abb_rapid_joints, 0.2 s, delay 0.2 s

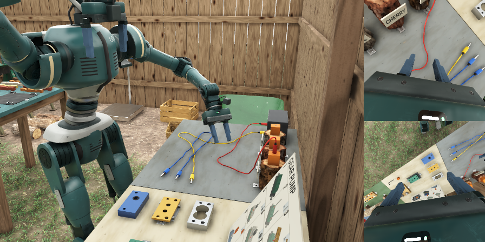R joints 142 44 -106 101 -50 104 -123, 371 -198 501, 0 0 -100, 0 100 0, 110. L joints 30 63 -49 106 -119 48 2, 488 272 96, 47 -32 -82, -56 -83 -1, 47. Torso joints 468. Base. Camera 1039 -828 626, -53 78 -35, 83 56 -1
T_ROB_R: MoveAbsJ [142.0,44.0,-106.3,101.1,-50.0,103.8,-123.4], vmax, fine, tool0;
T_ROB_R: g_MoveTo 110.0;
T_ROB_L: MoveAbsJ [30.3,62.8,-49.2,106.4,-118.8,47.8,2.5], vmax, fine, tool0;
T_ROB_L: g_MoveTo 46.5;
Set_torso [467.5];
Set_base [0.0,0.0,0.0];

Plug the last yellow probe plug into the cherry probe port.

T_ROB_R: MoveAbsJ [141.9,44.1,-106.3,101.3,-50.1,103.6,-123.4], vmax, fine, tool0;
T_ROB_L: MoveAbsJ [37.8,50.6,-56.2,105.5,-114.3,54.5,-13.5], vmax, fine, tool0;
Set_torso [468.6];
Set_base [0.1,0.0,0.0];
